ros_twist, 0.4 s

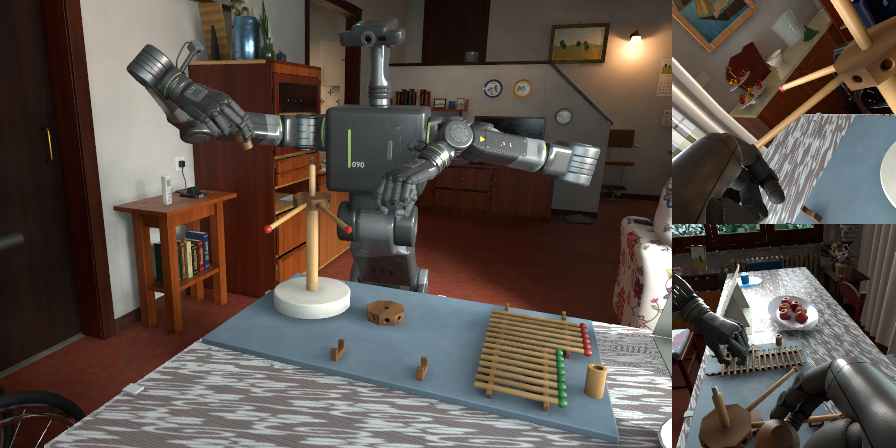R 489 -200 410, -51 40 -76, 53 84 8, 30, tips 15 25 124, 23 69 125, 6 69 125, -10 43 56, -22 42 51. L 447 118 245, 23 -17 -96, -72 63 -28, 8, tips 18 -31 106, 18 -64 108, 6 -43 74, -10 -40 66, -21 -39 59. Base. Camera 1423 279 476, -93 -27 -24, -28 96 1

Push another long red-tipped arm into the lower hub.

right_twist: {linear: {x: 0.000, y: 0.000, z: 0.000}, angular: {x: 0.00, y: 0.00, z: 0.00}}
right_gripper: {position: 0.015}
right_thumb: {thumb_x: 0.000, thumb_y: 0.000, thumb_z: 0.000}
right_index: {index_x: 0.000, index_y: 0.000, index_z: 0.000}
right_middle: {middle_x: 0.000, middle_y: 0.000, middle_z: 0.000}
right_ring: {ring_x: 0.000, ring_y: 0.000, ring_z: 0.000}
right_little: {little_x: 0.000, little_y: 0.000, little_z: 0.000}
left_twist: {linear: {x: -0.057, y: 0.249, z: -0.111}, angular: {x: -0.18, y: -0.13, z: 0.42}}
left_gripper: {position: 0.007}
left_thumb: {thumb_x: 0.000, thumb_y: 0.000, thumb_z: 0.000}
left_index: {index_x: 0.000, index_y: 0.000, index_z: 0.000}
left_middle: {middle_x: 0.000, middle_y: 0.000, middle_z: 0.000}
left_ring: {ring_x: 0.000, ring_y: 0.000, ring_z: 0.000}
left_little: {little_x: 0.000, little_y: 0.000, little_z: 0.000}
cmd_vel: {linear: {x: 0.000, y: 0.000}, angular: {z: 0.000}}
